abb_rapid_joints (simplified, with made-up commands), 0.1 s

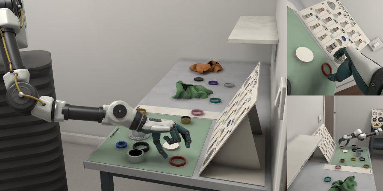R joints 3 35 75 3 -20 24, 509 -546 48, 38 -28 -88, 89 -15 43, 65, tips 15 7 124, 24 87 126, 6 87 125, -10 41 66, -21 39 60. Torso joints 404. Base. Camera 159 -1483 604, 24 91 -34, 96 -27 -3
MoveAbsJ [2.9,35.2,74.7,3.1,-19.7,23.6], v10, fine, tool0;
g_MoveTo 65.1;
Set_thumb [14.9,7.1,124.5];
Set_index [23.6,87.4,125.5];
Set_middle [6.4,87.1,125.5];
Set_ring [-9.7,40.7,65.7];
Set_little [-21.4,39.0,59.8];
Set_torso [403.5];
Set_base [0.0,0.0,0.0];

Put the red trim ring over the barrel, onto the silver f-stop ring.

MoveAbsJ [8.8,36.7,74.3,22.6,-33.5,7.9], v800, fine, tool0;
g_MoveTo 61.8;
Set_thumb [14.9,6.1,124.5];
Set_index [23.6,86.4,125.5];
Set_middle [6.4,86.1,125.5];
Set_ring [-9.8,40.9,65.3];
Set_little [-20.8,38.9,59.3];
Set_base [0.0,-0.1,0.0];
